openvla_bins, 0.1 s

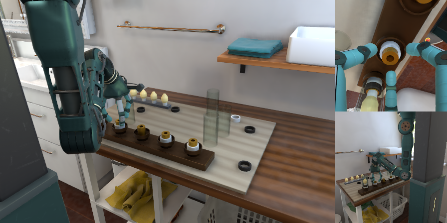R -177 24 945, 4 90 44, -61 37 -70, 52, tips 0 -33 153, 30 17 153, -31 18 153. Base. Camera 528, -4 -90 -44

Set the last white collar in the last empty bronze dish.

136 120 118 128 129 128 85 128 128 128 128 128 128 129 128 128 128 128 128
